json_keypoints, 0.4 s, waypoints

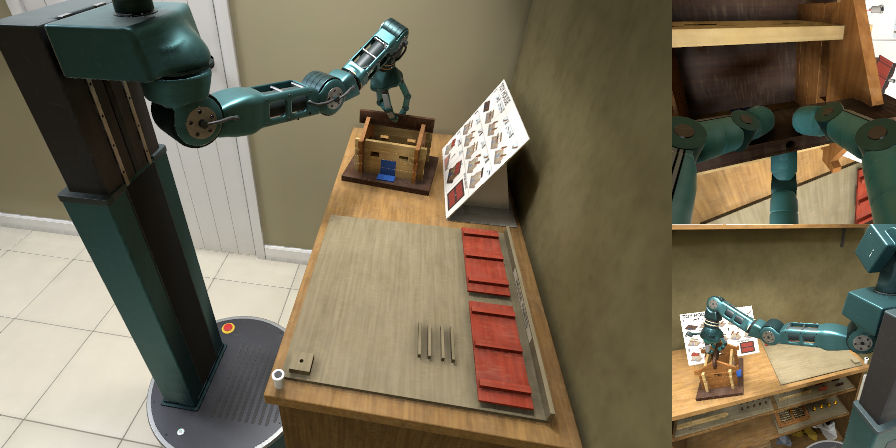R 465 511 197, 34 0 -94, 74 -62 27, 16, tips 0 -17 152, 14 8 152, -14 8 150. Base. Camera 481 -676 704, -13 77 -62, 99 17 0
{"arm": {"points": [423.5, 510.8, 309.4, 451.3, 521.7, 191.8, 477.8, 499.4, 201.5], "thumb": [0.0, -16.6, 151.9], "index": [13.6, 7.9, 152.0], "middle": [-14.2, 8.2, 150.2]}, "base": [0.0, 0.0, 0.000]}

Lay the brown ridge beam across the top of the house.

{"arm": {"points": [423.4, 510.7, 309.6, 451.9, 521.0, 192.2, 477.0, 499.9, 201.4], "thumb": [0.0, -15.7, 151.9], "index": [12.6, 7.9, 152.0], "middle": [-13.2, 8.2, 150.2]}, "base": [0.4, 0.0, -0.001]}
